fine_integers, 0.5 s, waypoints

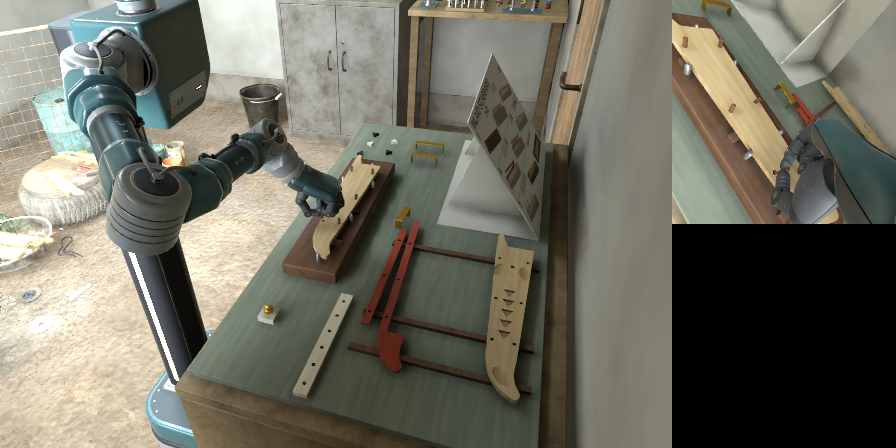R 405 -19 67, -1 0 -100, 91 41 -1, 0, tips 18 36 105, 19 53 108, 7 45 64, -10 42 57, -21 41 52. Base. Camera 747 -844 700, -29 76 -59, 94 32 -4
40502,-1872,6745,-16966,-26336,15,0,1784,3640,10537,1897,5321,10754,658,4450,6421,-997,4185,5735,-2145,4124,5221,0,0,0

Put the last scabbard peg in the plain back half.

40598,-1651,6203,-16947,-26329,-8,0,1844,3841,10413,1981,5052,10579,657,4454,6465,-1041,4135,5779,-2081,4103,5249,21,16,0
